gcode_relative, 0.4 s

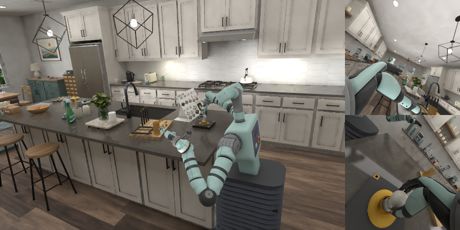R 498 -528 100, 1 1 -100, 28 96 1, 44, tips 13 13 104, 20 70 105, 5 71 105. L 442 246 261, 53 -84 -6, -78 -47 -42, 81, tips 13 10 103, 18 -89 104, 3 -89 105. Base. Camera -223 1365 786, 47 -83 -31, -88 -47 -6

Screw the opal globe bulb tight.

T1 G91 G1 X-0.4 Y0.1 Z-0.9 A0.0 B0.5 C-25.8 S25.0
T1 M100 (thumb) 0.4 9.8 -1.9
T1 M100 (index) -0.9 -7.8 -0.5
T1 M100 (middle) 0.1 -7.3 -1.4
T2 G91 G1 X-0.6 Y-0.3 Z0.3
